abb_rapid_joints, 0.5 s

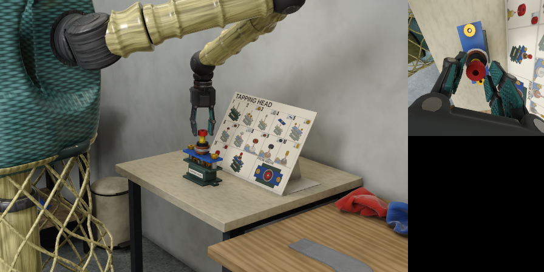R joints 113 44 47 130 -94 -60 -152, 543 -162 186, 0 0 -100, 80 -60 0, 43. Torso joints 834. Base. Camera -811 -1478 708, 69 67 -28, 70 -72 1
MoveAbsJ [113.0,44.0,47.2,130.0,-93.9,-59.5,-152.1], vmax, fine, tool0;
g_MoveTo 43.2;
Set_torso [834.1];
Set_base [0.0,0.0,0.0];

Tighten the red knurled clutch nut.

MoveAbsJ [113.0,44.0,47.2,129.9,-93.9,-59.5,-151.3], vmax, fine, tool0;
g_MoveTo 0.1;
